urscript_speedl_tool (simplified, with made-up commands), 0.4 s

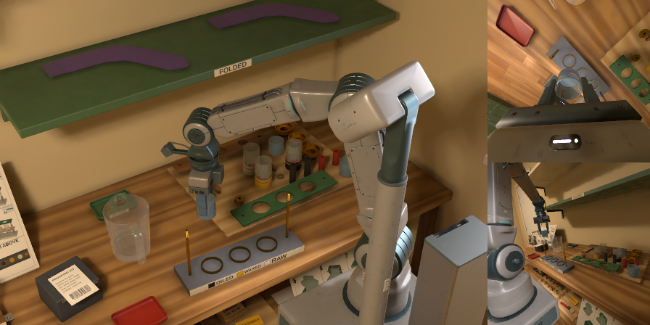R -104 1090 1287, 0 100 0, 20 0 98, 47. Base. Camera 1328, -1 60 80, 100 1 0

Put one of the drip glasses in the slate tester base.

speedl(in_tool([0.004, 0.003, 0.218, 0.00, 0.00, 0.00]), a=5)
rq_move(153)
set_base([0.000, 0.000, 0.000])
